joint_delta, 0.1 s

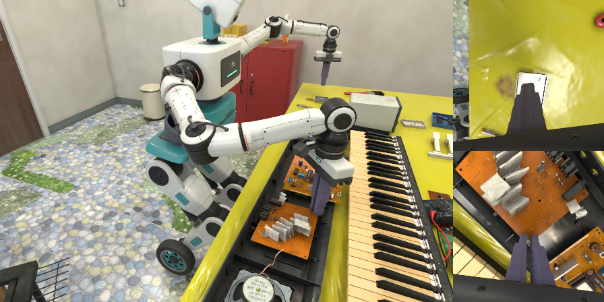R joints 71 51 -56 78 -106 106 164, 527 -389 36, 0 0 -100, -60 80 0, 6. L joints -46 119 30 59 117 -85 90, 460 601 92, 0 0 -100, 97 26 0, 0. Torso joints 200. Base. Camera 506 -974 516, -32 81 -50, 93 36 0

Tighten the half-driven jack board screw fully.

R502501496499502498440504 B500500500
